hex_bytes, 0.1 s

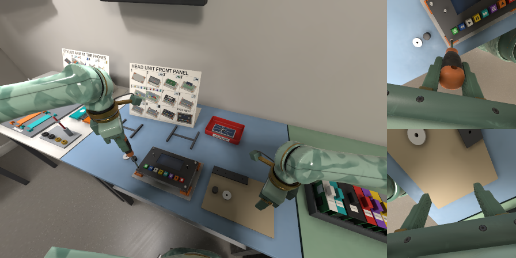R 232 476 156, 1 100 -1, 64 1 77, 73. L -228 361 279, 1 100 0, 45 0 -89, 31. Base. Camera 572, 0 72 69, 100 0 0

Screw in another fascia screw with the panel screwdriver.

80080080080080080055B8077FF7E2803803663FFF800800800
